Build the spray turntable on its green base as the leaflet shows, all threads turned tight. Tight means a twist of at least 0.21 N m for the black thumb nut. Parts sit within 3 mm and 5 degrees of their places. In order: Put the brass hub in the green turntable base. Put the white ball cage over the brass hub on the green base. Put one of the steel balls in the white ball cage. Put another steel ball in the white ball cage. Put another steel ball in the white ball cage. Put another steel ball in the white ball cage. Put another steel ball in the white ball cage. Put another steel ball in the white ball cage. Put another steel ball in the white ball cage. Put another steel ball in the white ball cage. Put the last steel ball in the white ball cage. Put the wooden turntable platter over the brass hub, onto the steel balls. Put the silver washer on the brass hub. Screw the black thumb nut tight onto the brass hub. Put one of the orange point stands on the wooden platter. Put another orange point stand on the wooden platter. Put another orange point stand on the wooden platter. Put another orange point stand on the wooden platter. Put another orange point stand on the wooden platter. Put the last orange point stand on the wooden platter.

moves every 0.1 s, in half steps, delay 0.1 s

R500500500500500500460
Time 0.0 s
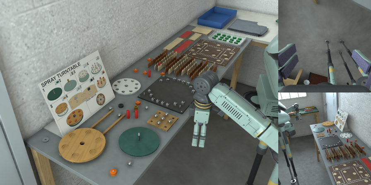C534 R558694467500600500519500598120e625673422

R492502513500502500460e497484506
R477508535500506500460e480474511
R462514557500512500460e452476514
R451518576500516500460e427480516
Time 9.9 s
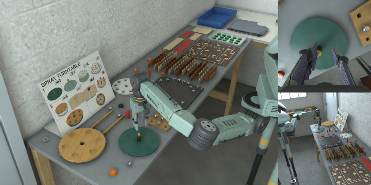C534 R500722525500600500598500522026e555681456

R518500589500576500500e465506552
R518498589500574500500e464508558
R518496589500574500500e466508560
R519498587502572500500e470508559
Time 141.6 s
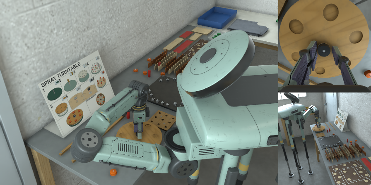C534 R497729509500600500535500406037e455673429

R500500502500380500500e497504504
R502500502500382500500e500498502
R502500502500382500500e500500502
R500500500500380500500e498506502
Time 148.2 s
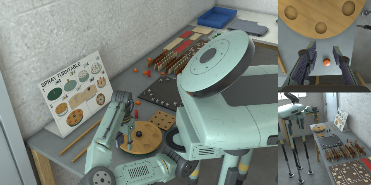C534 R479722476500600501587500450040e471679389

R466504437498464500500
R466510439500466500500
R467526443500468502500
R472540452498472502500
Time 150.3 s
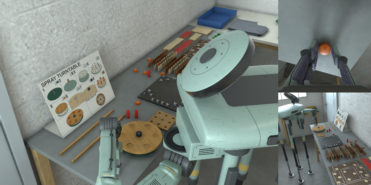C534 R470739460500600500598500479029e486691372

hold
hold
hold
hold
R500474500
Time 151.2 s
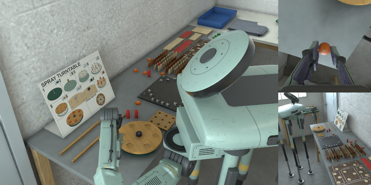C534 R472725464499600500599500485028e484681376

R539472572500466498500e472426555
R540490576500464498500e457450565
R540500576502464500500e446476571
R540506576502464500500e441490577
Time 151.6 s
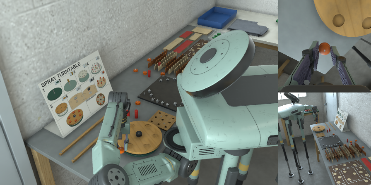C534 R481721480499600499599501511028e475669390

R539512572500466498500e441498581
R529520554500474498500e449514564
R518528533502484500500e469516538
R508524513
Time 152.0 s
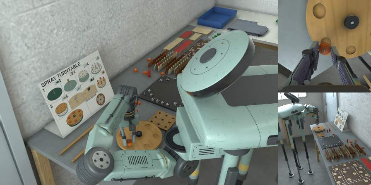C534 R487725492500600500595500530028e465670404

R501514504
R500506500
R500502500
hold
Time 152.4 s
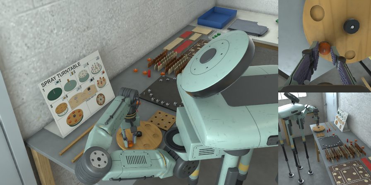C534 R487727492500600500595500531028e465671405

hold
R498504500
R498508502
R498510502
R500510500
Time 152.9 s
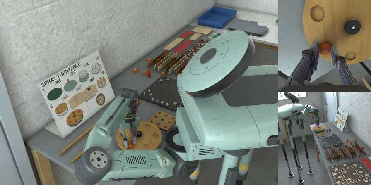C534 R487728492500600500595500531028e464671405

R500508498
R500508500
hold
hold
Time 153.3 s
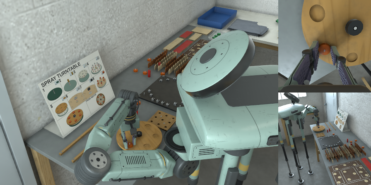C534 R487730492500600500595500530028e464672405

hold
R500500500500498500512
hold
hold
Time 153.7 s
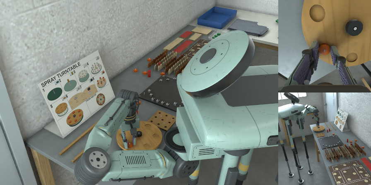C534 R487730492500600500595500531036e464672405

hold
hold
hold
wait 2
R499476508e494500511
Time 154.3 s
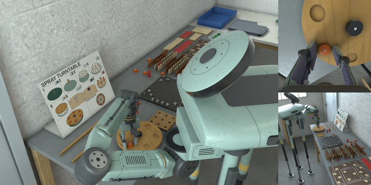C534 R487730492500600500595500531040e464672405

R501456522e480508532
R505462555e471496569
R508480590e468482603
R508492606e463500626
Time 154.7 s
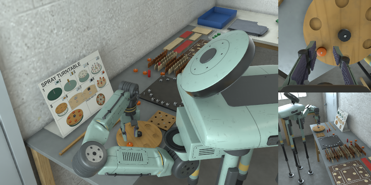C534 R488722507500600500595500531040e459670419

R509498610e469508627
R509502610e484498619
R509502610e497488611
R507502610e499508611
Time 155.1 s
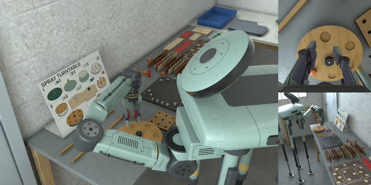C534 R490722527500600499595500531040e454670445

R507502610e501528615
R507504610e509524610
R507502610e521508602
R509502612e529502599
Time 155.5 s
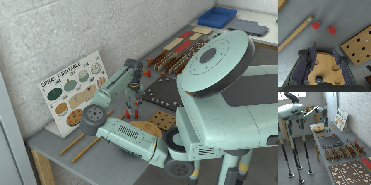C534 R492722554500600499595500531040e457674469

R508504608e536504596
R508504608e542506594
R508510608502500500500e546512593
R507524600e545520585
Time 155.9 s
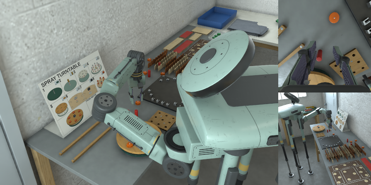C534 R493723575500600499595500531040e466676490

R505540583e537528568
R501550553e520528543
R499548524
R499530508
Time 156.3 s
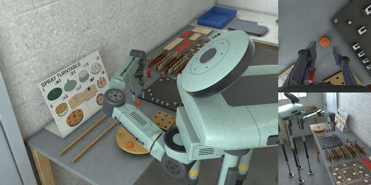C534 R494733587500600500595500531040e471681500

hold
hold
hold
R498512502
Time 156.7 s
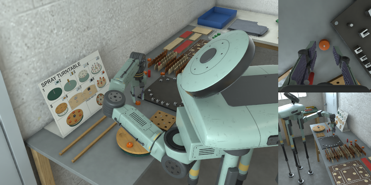C534 R494734587500600500595500531040e471682500

R497524504
R498528502
R500522500
R500512500
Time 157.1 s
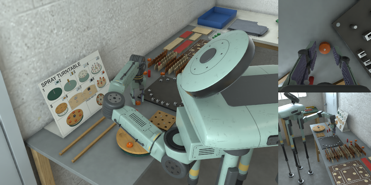C534 R494739588500600500595500531040e470685501

hold
hold
R500500500500500500460
hold
hold
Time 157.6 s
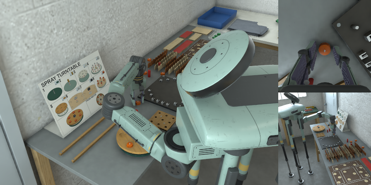C534 R494739588500600500595500531037e470685501

hold
hold
hold
hold
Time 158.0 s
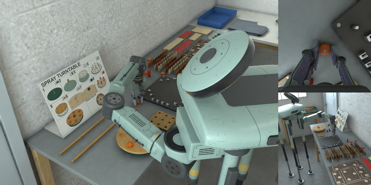C534 R494739588500600500595500531028e470685501

hold
R500472500
R499442496e508468499
R495422477e500456482
R490422452e485456462
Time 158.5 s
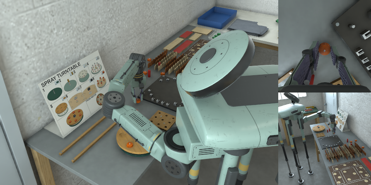C534 R494731587500600500595500531028e470679499

R484446425e466468437
R478474404e455480417
R476492394e450492405
R478498394e456494403
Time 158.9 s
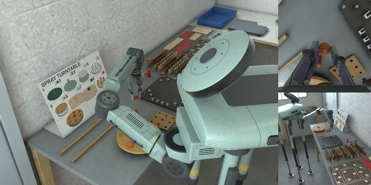C534 R490721570499600501595500531028e461674481

R478500392e463496402
R476500392e469500401
R476502392e475502398
R478502392e482506397
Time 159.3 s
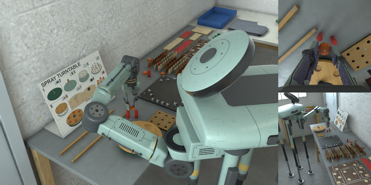C534 R485721547500600501595500531028e454674459

R478500390e486510393
R478502394e492516396
R477506398e498518393
R478512404e505518400
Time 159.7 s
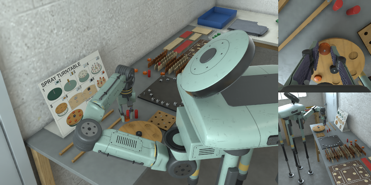C534 R480721523500600501595500531028e453677436

R484522425
R492528457
R496524483
R499516496
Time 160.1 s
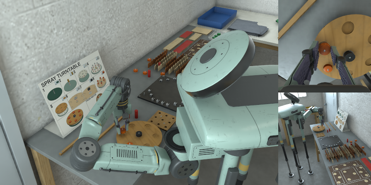C534 R478726510500600500595500531028e453681424

R500508500
hold
R500500500
hold
